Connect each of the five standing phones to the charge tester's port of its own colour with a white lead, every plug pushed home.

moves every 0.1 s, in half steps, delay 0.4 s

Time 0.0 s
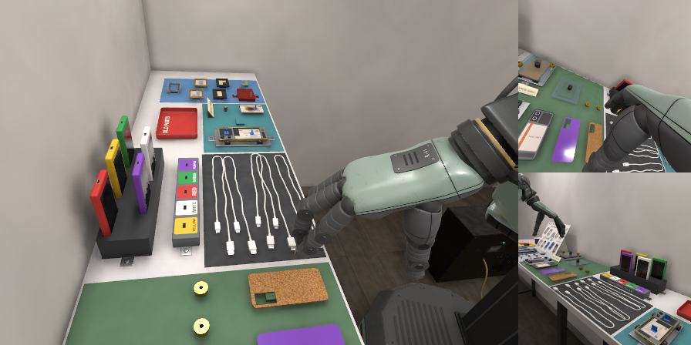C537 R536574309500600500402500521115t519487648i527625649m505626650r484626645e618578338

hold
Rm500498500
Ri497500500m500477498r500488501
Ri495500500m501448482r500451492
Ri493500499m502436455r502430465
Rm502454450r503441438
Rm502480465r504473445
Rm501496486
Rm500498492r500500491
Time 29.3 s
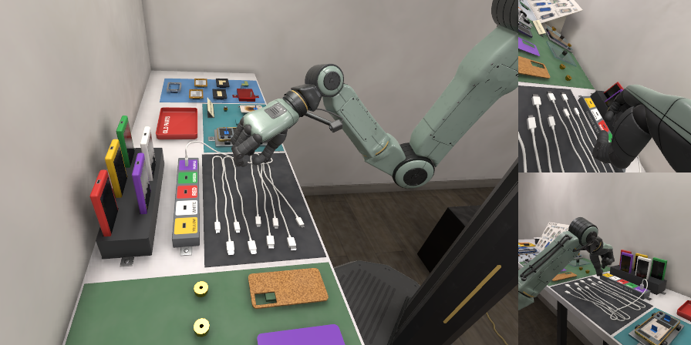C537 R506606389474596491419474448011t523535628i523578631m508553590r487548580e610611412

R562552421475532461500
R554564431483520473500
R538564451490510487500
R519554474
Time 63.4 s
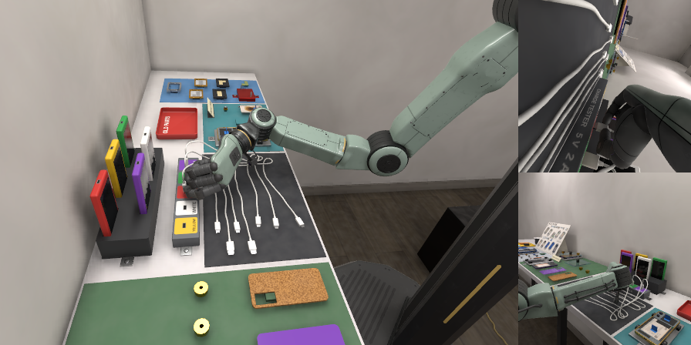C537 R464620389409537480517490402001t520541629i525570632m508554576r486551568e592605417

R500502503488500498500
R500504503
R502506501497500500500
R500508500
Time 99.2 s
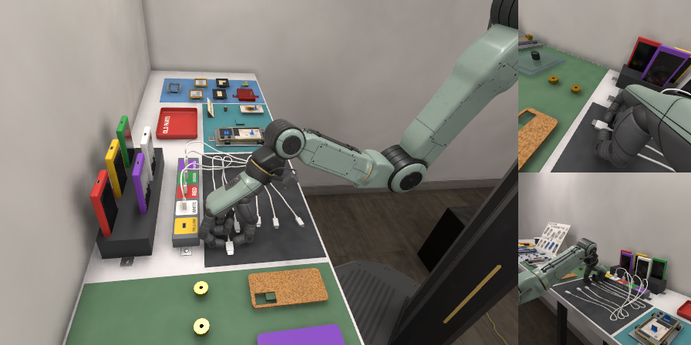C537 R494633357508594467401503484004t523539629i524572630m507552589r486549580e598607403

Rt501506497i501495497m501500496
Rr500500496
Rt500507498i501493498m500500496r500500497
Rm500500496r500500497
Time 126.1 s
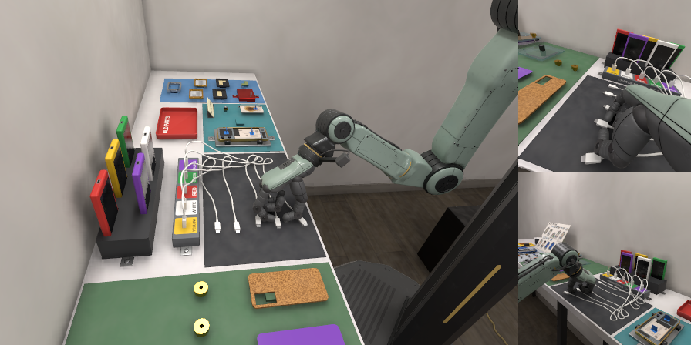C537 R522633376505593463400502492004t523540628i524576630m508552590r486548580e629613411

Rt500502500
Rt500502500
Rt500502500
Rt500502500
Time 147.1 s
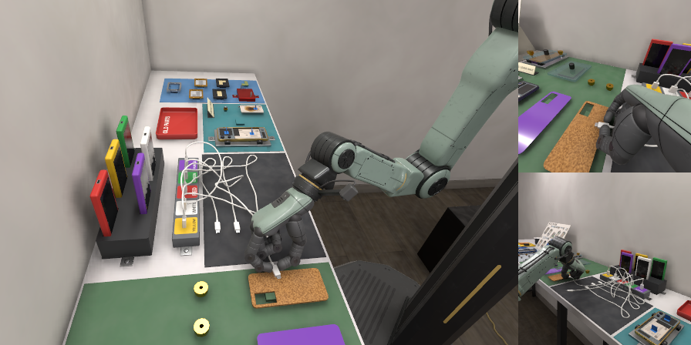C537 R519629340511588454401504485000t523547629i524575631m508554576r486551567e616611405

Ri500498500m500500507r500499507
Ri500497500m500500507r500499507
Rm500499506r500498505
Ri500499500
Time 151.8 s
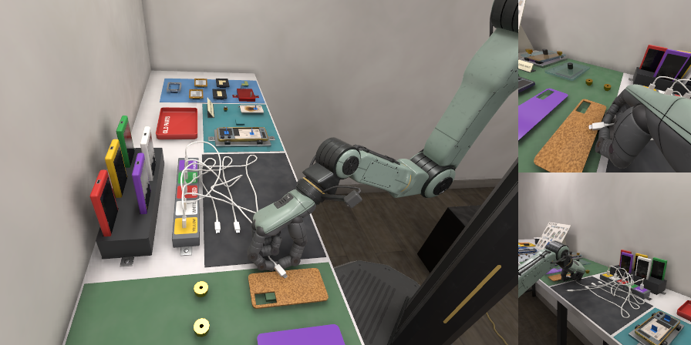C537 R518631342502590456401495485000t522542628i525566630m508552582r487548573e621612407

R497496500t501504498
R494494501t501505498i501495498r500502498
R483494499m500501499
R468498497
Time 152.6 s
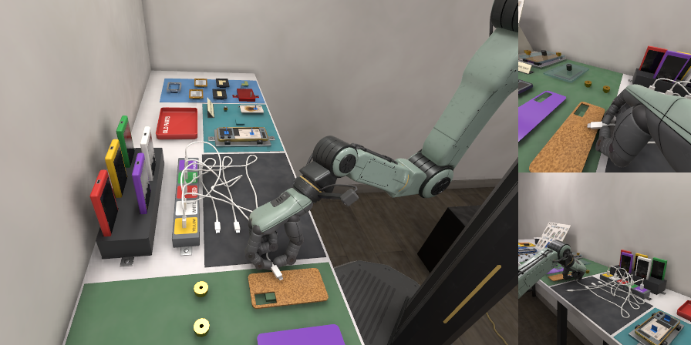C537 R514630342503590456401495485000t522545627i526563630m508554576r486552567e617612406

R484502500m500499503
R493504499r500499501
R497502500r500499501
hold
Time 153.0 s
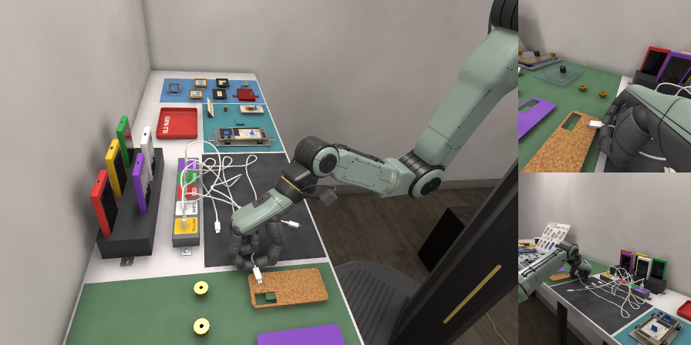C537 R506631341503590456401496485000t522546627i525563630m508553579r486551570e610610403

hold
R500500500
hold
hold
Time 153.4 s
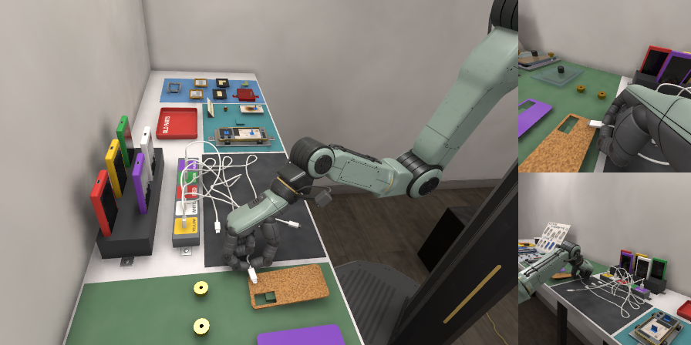C537 R505631341503590456401495485000t522546627i525564630m508553580r486550571e609610403

hold
R500498500t500503499i500496498m500500501r500500501
R500496500t501507498i501493497m500500499r500501500
R499494502t501508497i501492496m500501498r500501498
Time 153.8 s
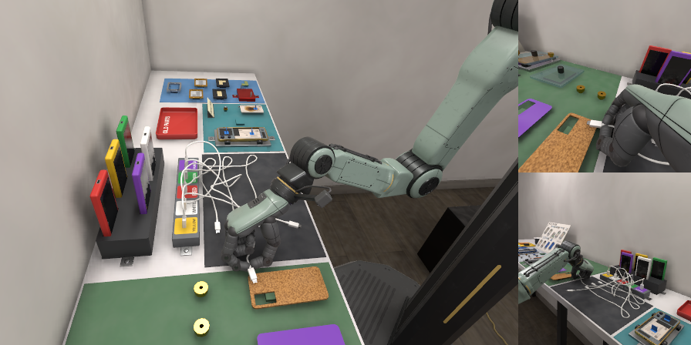C537 R505631341502590456401495485000t522546627i525564630m508553580r486550571e609610403

R498488506t501508497m500501497r500501497
R498482512t501508497i502492496m500501497r500501497
R499478517
R498480519
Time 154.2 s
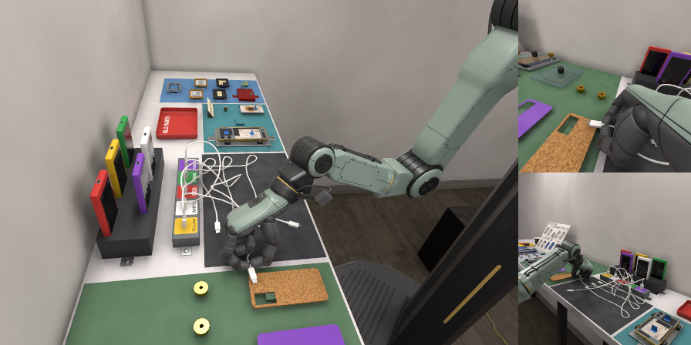C537 R504630341503590456401495485000t523547627i525562630m508553579r486551570e609610403

R497484516t501508496i500491495m500500499r500500499
R498490512
hold
hold
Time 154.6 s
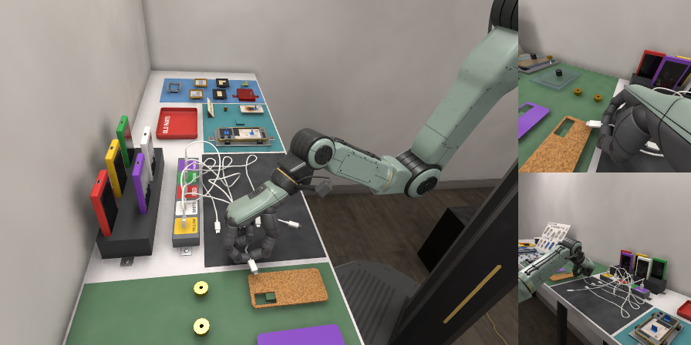C537 R504626345502590456401495485000t523548627i528561630m508554576r486551568e608610404

R500500500
hold
hold
R498480509502498504500t501507497i501492496
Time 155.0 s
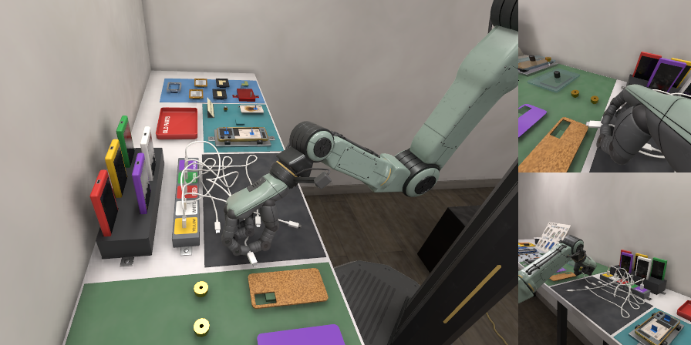C537 R504625346502590456401495485000t523548627i527561630m508554576r486551567e607610404

R490458518505494509500i500493496
R476438532512484517500t500506497
R463426545518476528500
R450426555522472536500t501506498i501494496
R442430561524470540500t502507497i502493496
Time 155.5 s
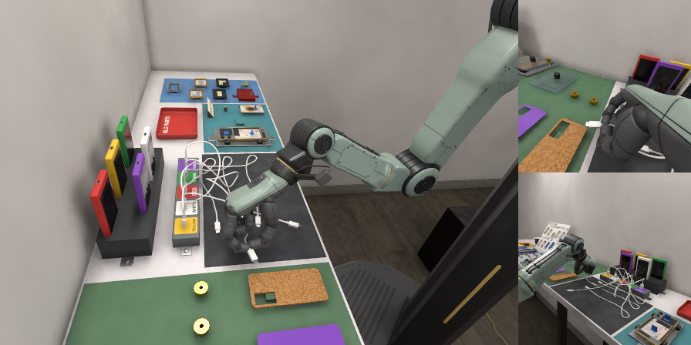C537 R503621348500591458402492483000t523548628i528561630m508554576r486551567e606609404

R437436564525468542500t502508497i502491495
R434444565525468542500t502509496i501490494
R430448567525468542500t501510495i500489493
R427452567524468543500t501512494i499488492
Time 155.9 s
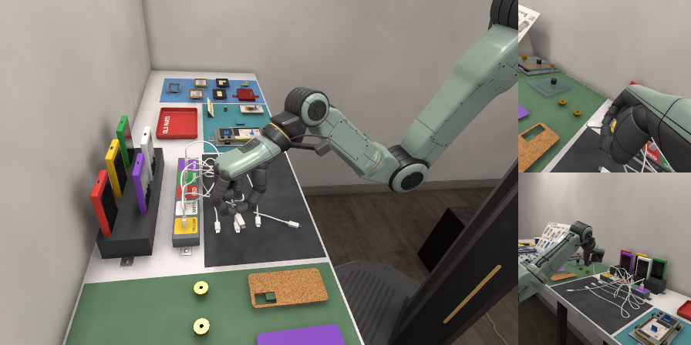C537 R490603362480594473415470457000t522549628i527561630m508554576r486551567e597606405

R424454567524470543500
R424458567525470542500
R423462566525470542500
R424468564524470540500
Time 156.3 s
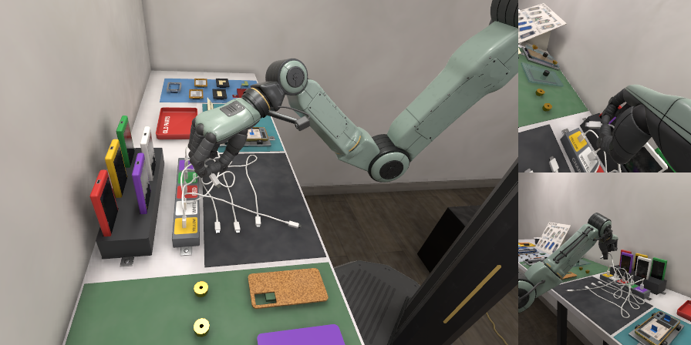C537 R475593375459590482437458434000t522549628i526561630m508554576r486551567e585602411

R422472563522470539500
R422474560522472539500
R425478557522476536500
R427484551520478532500
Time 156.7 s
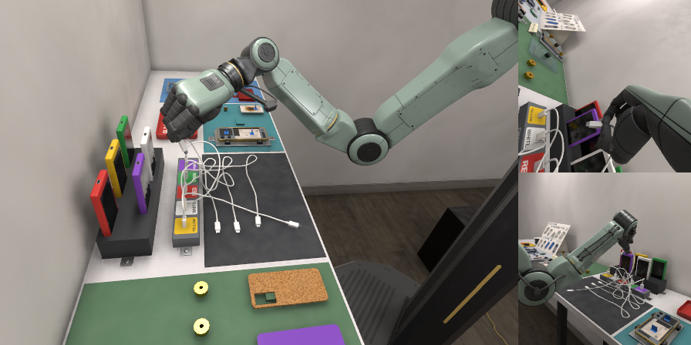C537 R457584390437576485468458415000t522549628i526561630m508554576r486551567e573594418

R431488547517480527500
R435494538512486520500
R439500533508492512500
R444506524505496507500
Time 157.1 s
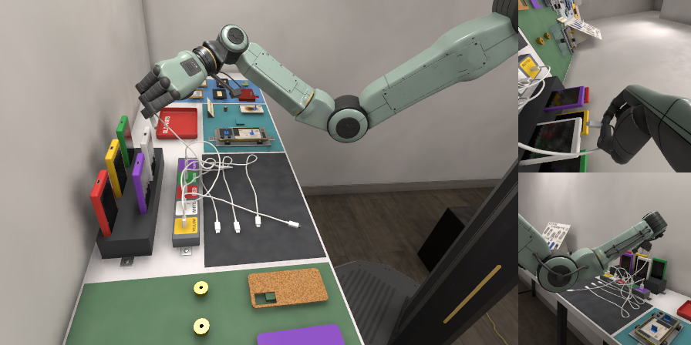C537 R439578403422560482497467406000t522549628i526561631m508554576r486551567e560582427

R453510516502498504500
R465514508502500501500
R483512502
R496510499
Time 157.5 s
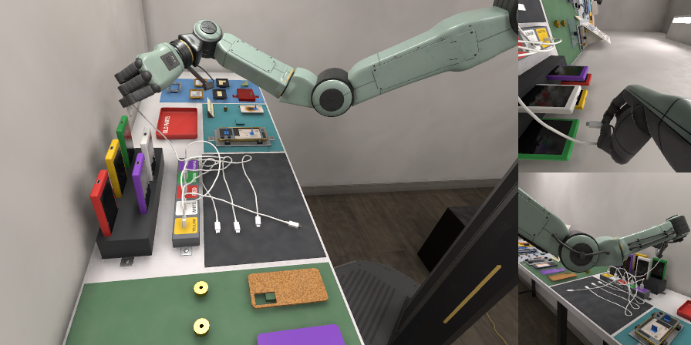C537 R425578410417552479508473404000t522549628i526561631m508554576r486551567e549567432

R500508500t502509495i501490493
Rt501506498i500493496
Rt501505498i500494496r500501500
R500502500
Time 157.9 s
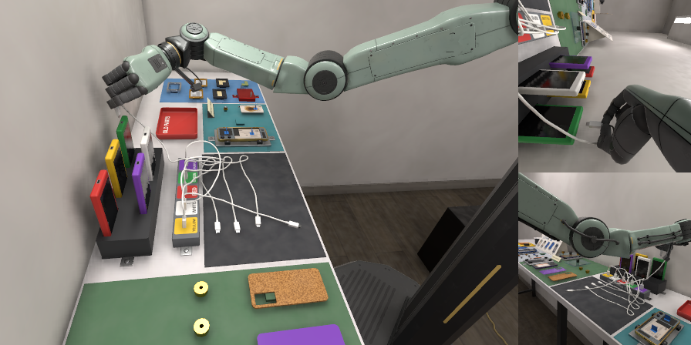C537 R420580411417552479508474404000t522549628i526561631m508554576r486551567e545561433

Ri501494496
hold
hold
hold
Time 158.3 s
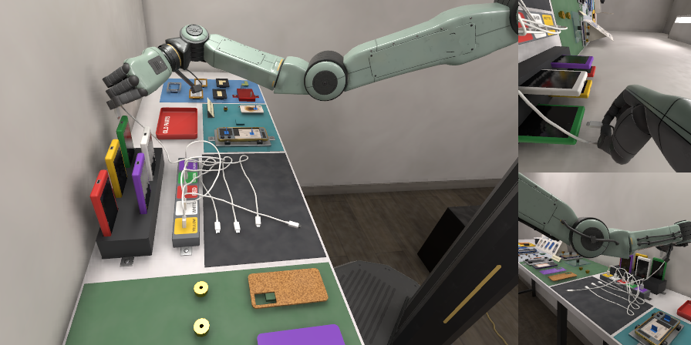C537 R420581411417552479508474404000t521549628i525562631m508554576r486552567e546562433

hold
hold
hold
hold
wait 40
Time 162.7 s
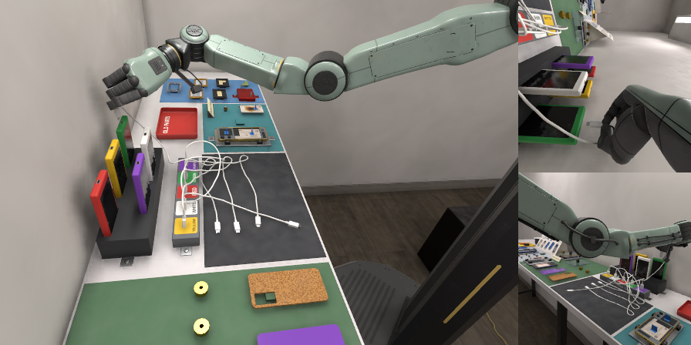C537 R420581411417552479508474404000t521549628i525562631m508554576r486552567e546562433

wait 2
R504502501500490503500
R507504501501482506500
R507502504499480507500
R506504502499480507500
R504502501
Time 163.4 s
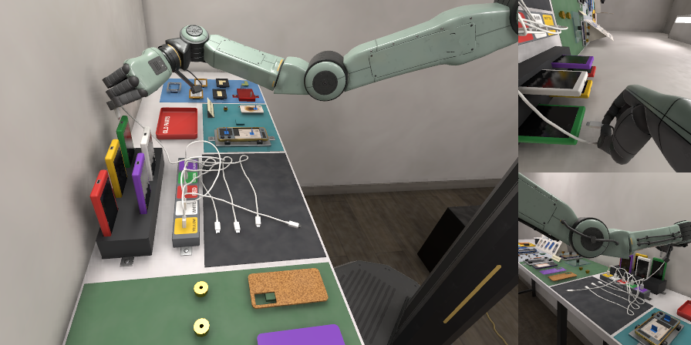C537 R421581411417552478509474404000t521549628i525562631m508554576r486552567e545560433

R503500500500496500500
R501502498
R500500500
hold
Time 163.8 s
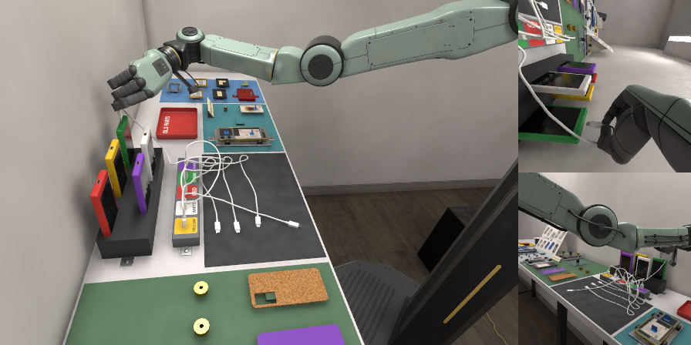C537 R422582411418547466524475406000t521549628i525562631m508554576r486552567e541551436

hold
hold
R498502499502500501500
R498504499502500504500
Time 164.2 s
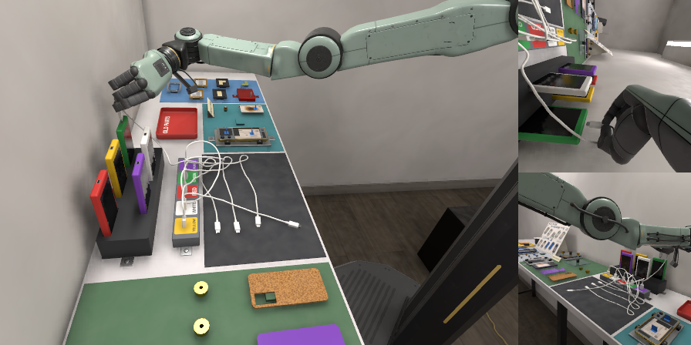C537 R422582411419547466525475406000t521549628i525562631m508554576r486552567e541550437

hold
R500504500
hold
hold
R500504500
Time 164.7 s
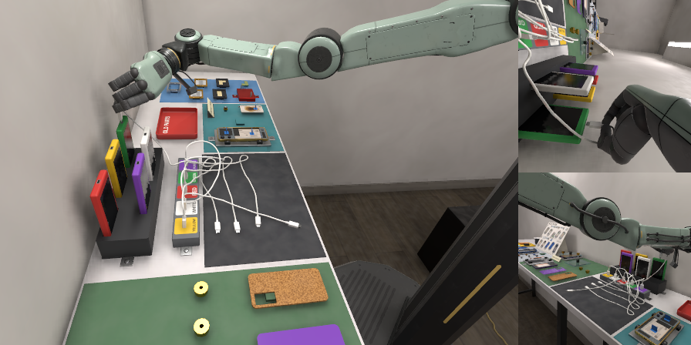C537 R422583410418546466525476406000t521549628i525562631m508554576r486552567e541550436

hold
hold
Rt502507497i502492495
Rt502508496i502491494
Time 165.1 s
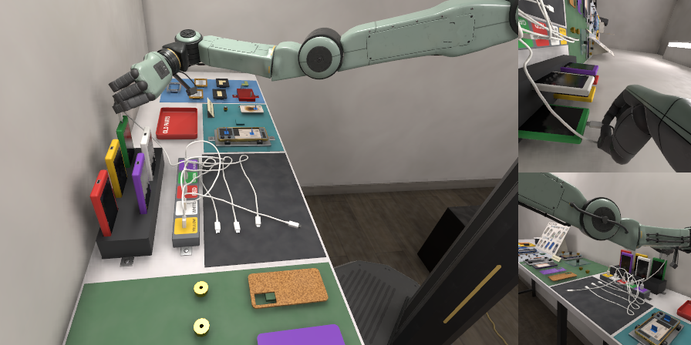C537 R422583410418546466525476406000t521549628i525562631m508554576r486552567e541550436

Rt502510495i502490493
Rt502511495i501488493
Rt502512494i501487492
Rt503514492i502485490
R500504500t504516490i503483488
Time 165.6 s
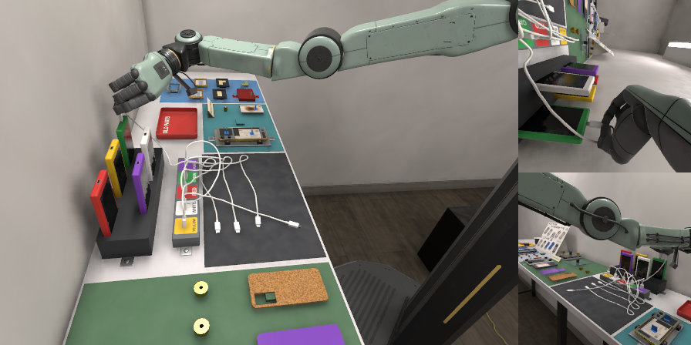C537 R422583410418546466525476406000t522549628i527562630m508554576r486552567e540550436

R500506500
R500506500t504517490
R500506500
hold
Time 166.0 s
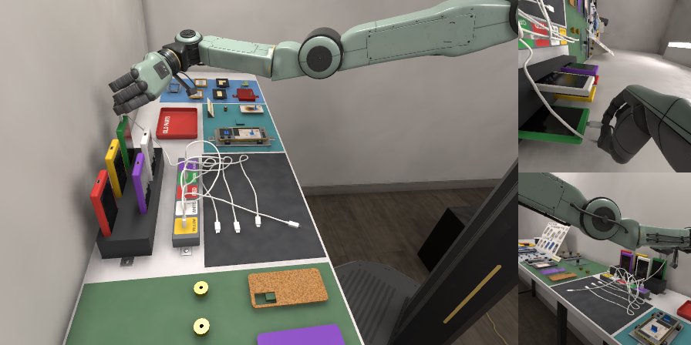C537 R422583410418546466525476406000t522549628i526561630m508554576r486552567e540550436

R500506500
hold
hold
R498508499500502500500t505520488i505479485
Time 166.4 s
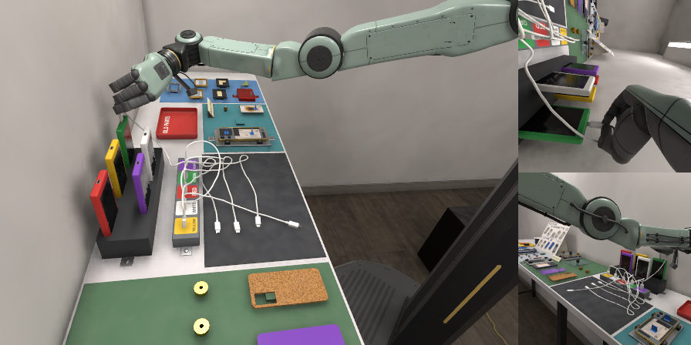C537 R422583410418546466525476406000t521550627i525561630m508554576r486552567e540550436

R498510499500506500500t505521487i505479484
R501512498
R501512498
R498512499
hold
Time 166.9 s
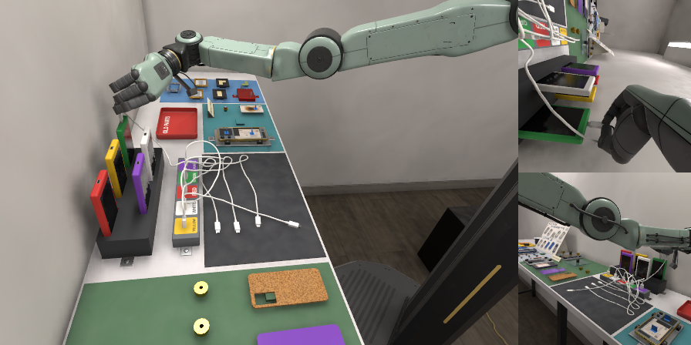C537 R422584410418546467524476406000t521550627i525561630m508554576r486552567e542552436

hold
R500512500
R500514500
R500514497
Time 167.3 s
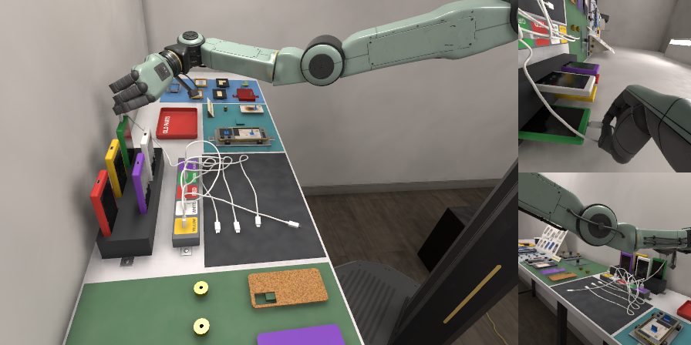C537 R422584410417546468523476406000t521550627i525561630m508554576r486552567e542553436

hold
R500512500
hold
hold
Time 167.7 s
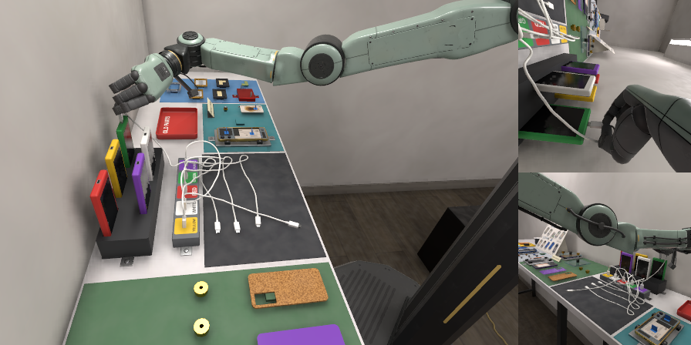C537 R422584410417546468523476406000t521550627i525561630m508554576r486552567e542554436

hold
R499514502t506523485i506476482
Rt506524484i506476481
R499516502
